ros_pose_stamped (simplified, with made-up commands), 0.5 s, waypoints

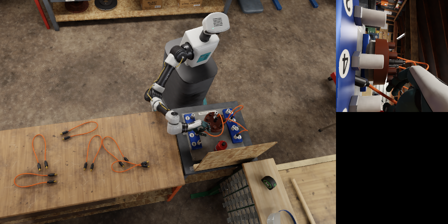R 590 -237 952, 75 54 -38, -38 83 42, 20, tips 15 29 124, 24 65 125, 6 65 125, -10 40 66, -22 39 60. Base. Camera 955 -844 2387, -37 28 -89, 43 90 10
pose: {position: {x: 0.5903, y: -0.2368, z: 0.9515}, orientation: {x: -0.061, y: 0.828, z: 0.289, w: 0.476}}
gripper: {position: 0.0205}
thumb: {thumb_x: 0.0149, thumb_y: 0.0293, thumb_z: 0.1242}
index: {index_x: 0.0239, index_y: 0.0648, index_z: 0.1254}
middle: {middle_x: 0.0061, middle_y: 0.0647, middle_z: 0.1251}
ring: {ring_x: -0.0098, ring_y: 0.0401, ring_z: 0.0662}
little: {little_x: -0.0215, little_y: 0.0392, little_z: 0.0600}
base: {forward: 0.0000, left: 0.0000, turn_left: 0.000}

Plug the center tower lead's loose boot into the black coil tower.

pose: {position: {x: 0.5902, y: -0.2368, z: 0.9515}, orientation: {x: -0.061, y: 0.828, z: 0.289, w: 0.476}}
gripper: {position: 0.0045}
thumb: {thumb_x: 0.0150, thumb_y: 0.0353, thumb_z: 0.1242}
index: {index_x: 0.0239, index_y: 0.0542, index_z: 0.1255}
middle: {middle_x: 0.0061, middle_y: 0.0551, middle_z: 0.1252}
ring: {ring_x: -0.0098, ring_y: 0.0402, ring_z: 0.0663}
little: {little_x: -0.0210, little_y: 0.0392, little_z: 0.0604}
base: {forward: -0.0001, left: -0.0002, turn_left: 0.000}
